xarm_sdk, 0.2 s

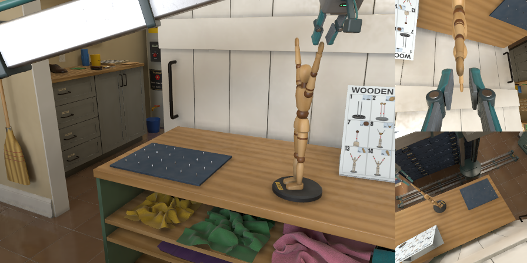R 605 -757 439, 61 33 -73, -47 88 0, 19. Base. Camera -230 -880 474, 84 45 -30, 46 -89 -2
arm.set_servo_cartesian([605.4, -757.4, 439.1, 179.9, 43.5, -151.8])
arm.set_gripper_position(173)
base.move(0.0, 0.0, 0.0)

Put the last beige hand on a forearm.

arm.set_servo_cartesian([591.2, -757.0, 464.7, 179.8, 43.5, -151.8])
arm.set_gripper_position(177)
base.move(0.0, -0.1, 0.0)
